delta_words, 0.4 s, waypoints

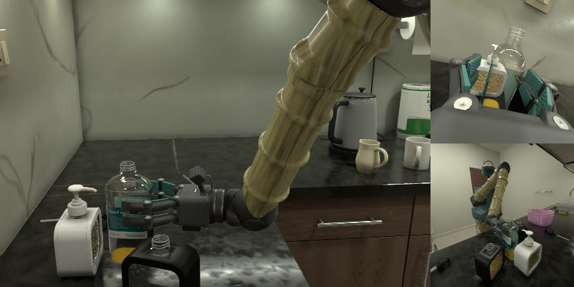R -153 328 761, -100 -1 9, 9 -1 100, 86. Camera 455, 0 27 96, 100 0 0

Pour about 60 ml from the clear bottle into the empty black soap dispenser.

R right 70 up 11 near 7 tipaway 0 open 26
